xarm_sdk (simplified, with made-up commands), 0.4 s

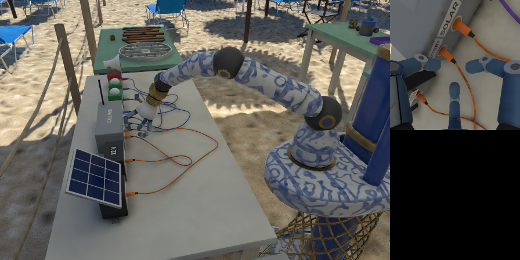R 643 -359 69, 51 -1 -86, -86 0 -51, 41, tips 0 -32 133, 24 12 130, -23 13 130. Base. Camera 639 680 735, -20 -82 -54, -97 23 1
arm.set_servo_cartesian([642.6, -359.1, 68.9, -149.1, -0.4, -90.5])
arm.set_gripper_position(244)
arm.move_thumb(0.0, -31.9, 133.4)
arm.move_index(23.5, 12.4, 130.0)
arm.move_middle(-23.4, 12.7, 130.3)
base.move(0.0, 0.0, 0.0)

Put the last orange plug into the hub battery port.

arm.set_servo_cartesian([578.1, -359.4, 135.3, -152.0, -0.2, -90.1])
arm.set_gripper_position(271)
arm.move_thumb(0.0, -30.7, 132.7)
arm.move_index(26.6, 15.3, 132.7)
arm.move_middle(-26.4, 15.4, 131.9)
base.move(-0.3, 0.0, 0.0)
